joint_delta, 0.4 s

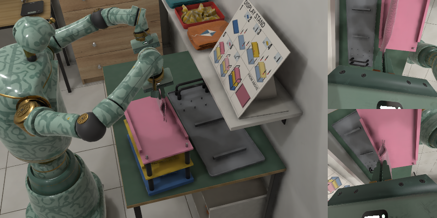R joints 124 45 -90 84 -107 112 -84, 567 -231 383, 15 24 -96, -99 1 -16, 4. L joints 117 8 -77 69 135 -113 10, 566 -25 384, 15 -25 -96, -99 0 -16, 4. Torso joints 254. Base. Camera 433 -1241 1237, 10 73 -67, 98 -20 -7

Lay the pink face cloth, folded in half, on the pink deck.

R501498499499500502501496 L500502500501502499500496 B493445499
